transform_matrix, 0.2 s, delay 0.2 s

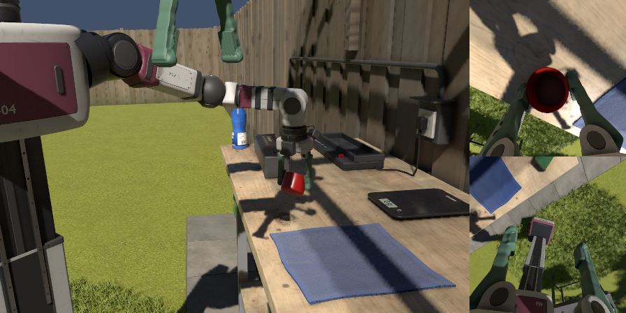R 527 18 409, 0 0 -100, 0 -100 0, 100. L 349 549 69, 0 5 -100, 100 7 0, 63. Camera 857 -333 412, -61 75 -26, 78 62 -3
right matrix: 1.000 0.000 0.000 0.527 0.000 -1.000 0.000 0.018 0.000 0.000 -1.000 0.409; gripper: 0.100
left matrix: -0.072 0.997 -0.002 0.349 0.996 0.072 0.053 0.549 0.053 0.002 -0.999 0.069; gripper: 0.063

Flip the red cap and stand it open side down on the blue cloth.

left matrix: -0.249 0.968 0.042 0.350 0.954 0.253 -0.164 0.543 -0.169 -0.001 -0.986 0.070; gripper: 0.062
